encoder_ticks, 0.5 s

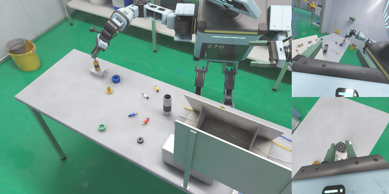R joints 122 127 -87 112 -123 71 57, 233 -772 159, 25 -61 -75, -92 -38 0, 31. L joints 83 32 -19 118 -68 65 -10, 430 70 381, -1 -100 -7, -99 0 14, 110. Torso joints 381. Camera 1354 -200 1073, -66 -16 -74, -17 98 -6
3434,3491,1060,3319,649,2855,2691,31,2994,2407,1835,3396,1269,2783,1931,110,381

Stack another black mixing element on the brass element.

3441,3494,977,3318,601,2796,2732,54,2994,2407,1835,3396,1269,2783,1931,110,380
